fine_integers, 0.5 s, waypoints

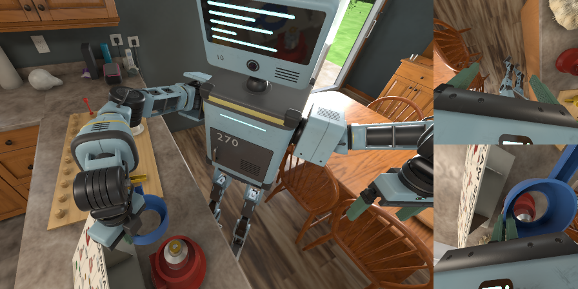R 559 -93 275, 1 0 -100, -100 -8 -1, 5. L 271 403 388, 0 0 -100, 49 -87 0, 110. Base. Camera 652 164 797, -66 -30 -69, -47 88 6
55859,-9307,27523,-23066,21209,-52,452,27134,40349,38787,-30374,-7865,-55,11000,0,0,0

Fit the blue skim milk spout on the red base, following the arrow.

55975,-446,24880,-23158,21109,-51,39,27110,40346,38788,-30387,-7869,-53,11000,-2,0,0
